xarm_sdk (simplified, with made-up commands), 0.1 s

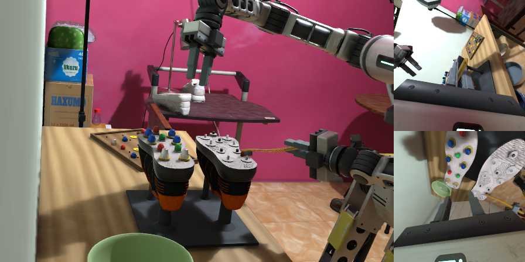R 605 -31 1136, 18 43 -88, -79 -47 -39, 40. L 364 32 992, 46 -88 -9, -20 -1 -98, 8. Base. Camera 920 1096 1350, -27 -92 -28, -96 24 12
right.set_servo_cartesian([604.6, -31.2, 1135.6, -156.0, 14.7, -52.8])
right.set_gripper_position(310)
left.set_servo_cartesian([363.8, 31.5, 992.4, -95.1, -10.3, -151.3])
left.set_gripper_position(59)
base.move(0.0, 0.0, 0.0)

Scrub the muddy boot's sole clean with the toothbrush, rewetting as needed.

right.set_servo_cartesian([604.4, -31.3, 1135.9, -156.0, 14.7, -52.8])
left.set_servo_cartesian([370.4, 31.1, 991.6, -95.4, -10.9, -151.6])
left.set_gripper_position(0)
base.move(0.2, -0.1, 0.0)
